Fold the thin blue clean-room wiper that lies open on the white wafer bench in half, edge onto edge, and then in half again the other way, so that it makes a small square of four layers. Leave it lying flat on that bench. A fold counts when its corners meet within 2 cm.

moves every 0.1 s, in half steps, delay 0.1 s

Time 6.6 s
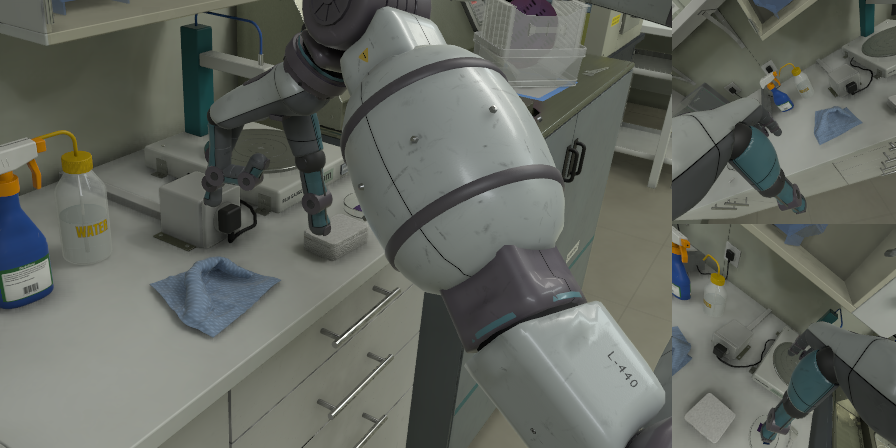C527 R501587544501600500411501546085t521486652i522629653m508555593e600545620 L485583432500600500591500459074t522509653i522383655m509446593e560589338

L469532563500484500500t500490500i500510500e448524550
L467536569502482501500t500490500i500506500e442552572
L463544576502480501500t500489500i500506500e440560583
L461542579499480502500t500489500i500505500
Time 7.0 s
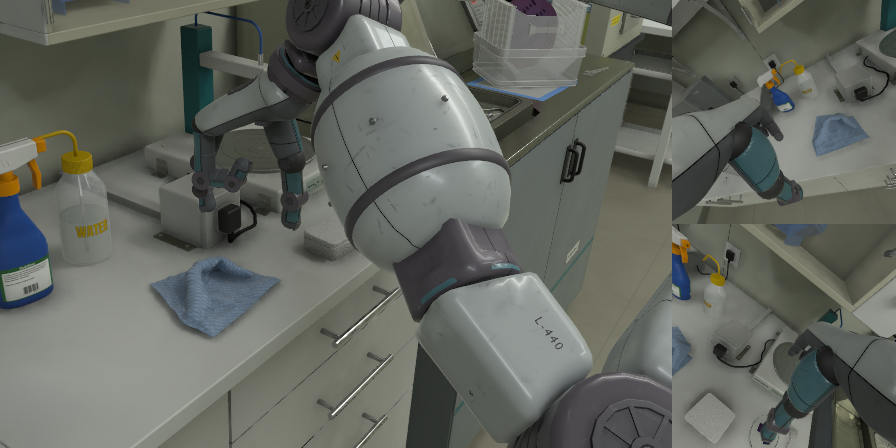C527 R501587544501600500411501546085t521486652i522629653m508555593e600545620 L479590444501600500596499470055t522496653i522395654m509446593e550590347

L461542579499480502500t500498500m500500499
L463542576499480502500t500496500i500508500m500500497
L466546571502482501500t500498500i499500500m499500500
L469548566502484501500t500498500i499500500m500500501
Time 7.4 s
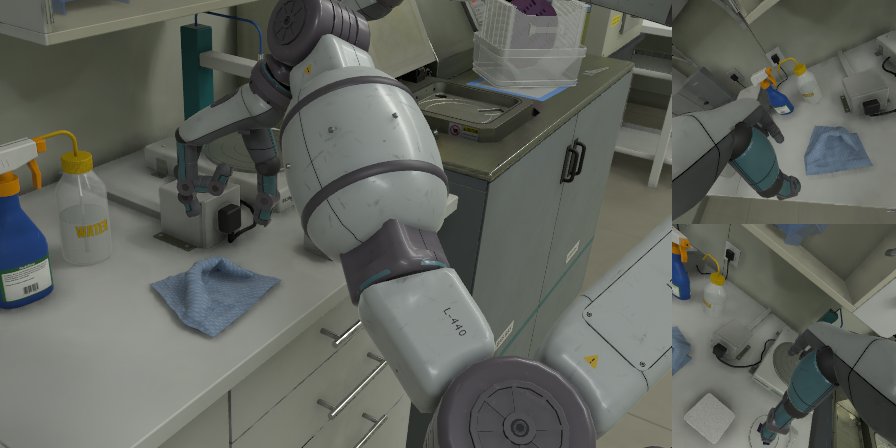C527 R501587544501600500411501546085t521486652i522629653m508555593e600545620 L471599460501600500599499485044t522488653i522402654m509446592e539601365

L471552559499486502500t500498500i500497500
L473554552499488502500
L476556546499492502500
L480558540499494502500
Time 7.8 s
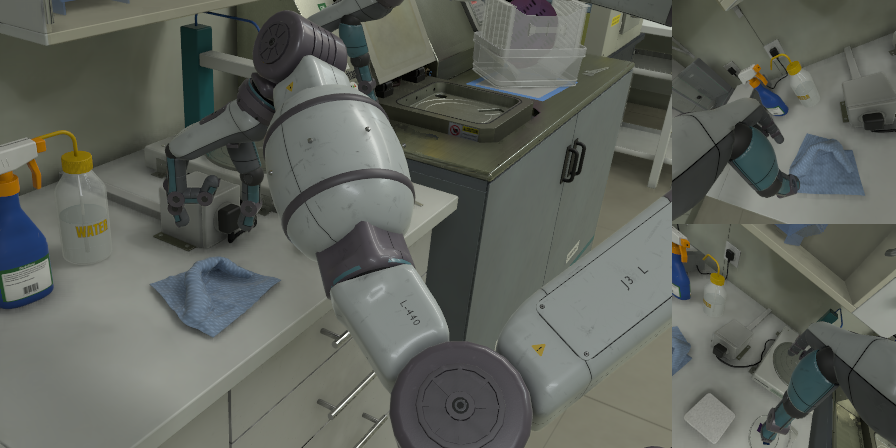C527 R501587544501600500411501546085t521486652i522629653m508555593e600545620 L464609473501600500600499495041t522485653i521401654m509446593e534608379

L482558536500494500500
L485554533502494501500
L487548529
L489542526499496502500
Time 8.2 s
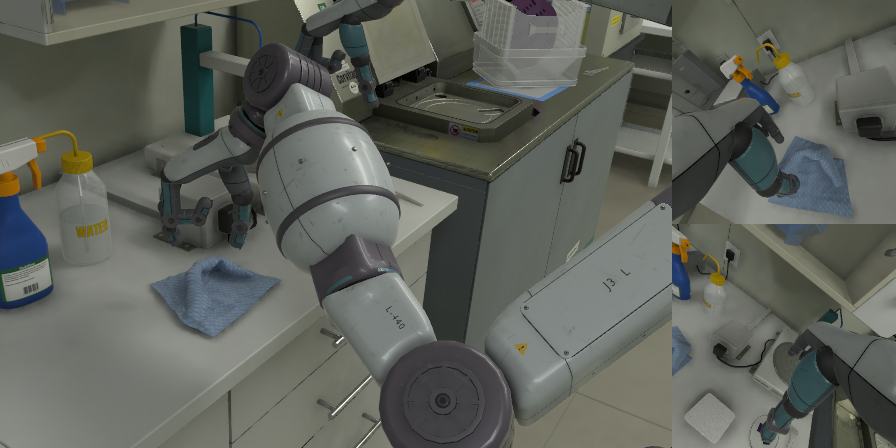C527 R501587544501600500411501546085t521486652i522629653m508555593e600545620 L461621480501600500600499500041t522484653i521400654m509446593e534614386

L489536522
L493524515
L496512507
L499502502502500501500
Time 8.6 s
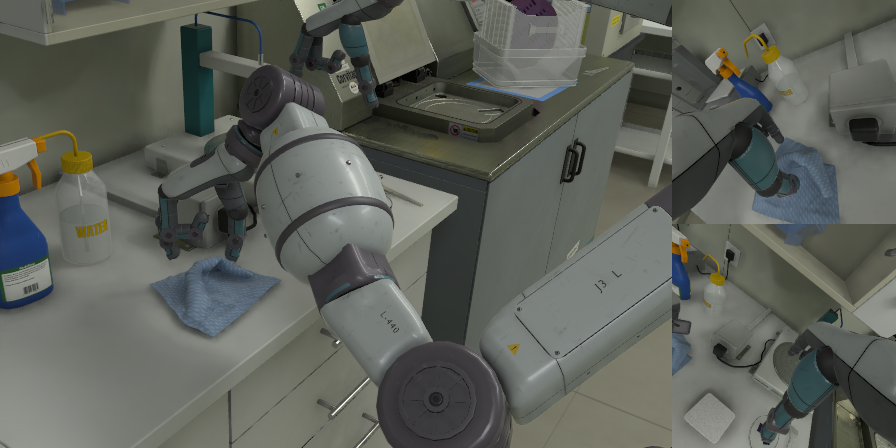C527 R501587544501600500411501546085t521486652i522629653m508555593e600545620 L458628485501600499600499501041t522484653i521400654m509446593e534617390

hold
hold
hold
hold
